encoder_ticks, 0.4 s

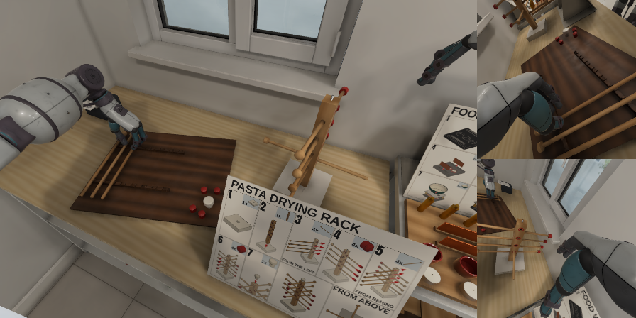R joints 95 61 -53 106 86 -76 3, 715 -286 423, 0 1 -100, 78 62 0, 119, tips 21 -14 152, 30 130 153, 6 130 155. L joints 63 58 -36 64 90 -86 -87, 687 605 69, -2 20 -98, -15 97 20, 17, tips 21 -39 153, 33 -77 154, 9 -77 154. Torso joints 483. Base. Head 17 48. Camera 190 22 685, 64 19 -74, 29 -96 0
3128,2745,1450,3253,3027,1184,2078,119,21,-14,152,30,130,153,6,130,155,2769,2705,1641,2779,3068,1069,1053,17,21,-39,153,33,-77,154,9,-77,154,483,0,0,2048,2237,2592

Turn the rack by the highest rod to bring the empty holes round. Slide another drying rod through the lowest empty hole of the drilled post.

3128,2745,1450,3253,3026,1184,2078,119,22,-13,152,30,130,154,5,130,155,2759,2704,1642,2776,3067,1077,1047,17,21,-39,153,33,-77,154,9,-77,154,483,0,0,2048,2237,2592
